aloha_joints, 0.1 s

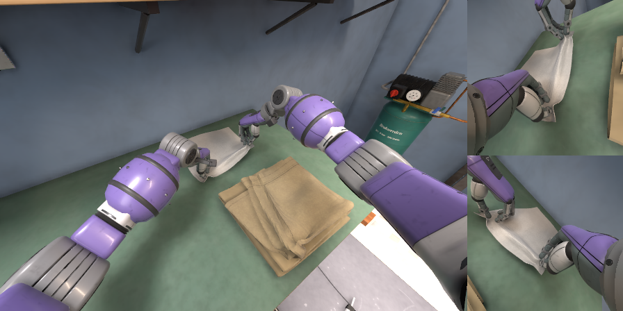R joints 86 31 -39 54 69 -65 -34, 679 -249 68, 1 0 -100, 79 62 1, 0, tips 17 43 122, 23 58 126, 3 54 125, -13 51 122. L joints 78 3 -53 67 27 -64 22, 624 -67 14, 0 -1 -100, -90 44 0, 11, tips 15 -36 123, 21 -60 124, 4 -64 124, -12 -60 121. Torso joints 410. Base. Head -18 42. Camera 173 -26 497, 71 -23 -67, -31 -95 0
[1.368, 0.055, -0.921, 1.161, 0.473, -1.110, 0.382, 0.12, 0.015, -0.036, 0.123, 0.021, -0.060, 0.124, 0.004, -0.064, 0.124, -0.012, -0.060, 0.121, 1.500, 0.549, -0.682, 0.934, 1.207, -1.132, -0.600, 0.00, 0.017, 0.043, 0.122, 0.023, 0.058, 0.126, 0.003, 0.054, 0.125, -0.013, 0.051, 0.122, 0.410, 0.000, 0.000, 0.000, -0.316, 0.734]

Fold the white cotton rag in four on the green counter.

[1.364, 0.055, -0.924, 1.153, 0.474, -1.111, 0.380, 0.23, 0.015, -0.028, 0.125, 0.021, -0.066, 0.125, 0.004, -0.066, 0.125, -0.012, -0.066, 0.121, 1.502, 0.547, -0.682, 0.929, 1.207, -1.132, -0.602, 0.00, 0.019, 0.069, 0.108, 0.020, 0.036, 0.116, 0.005, 0.047, 0.120, -0.013, 0.051, 0.122, 0.410, 0.000, 0.000, 0.000, -0.314, 0.732]
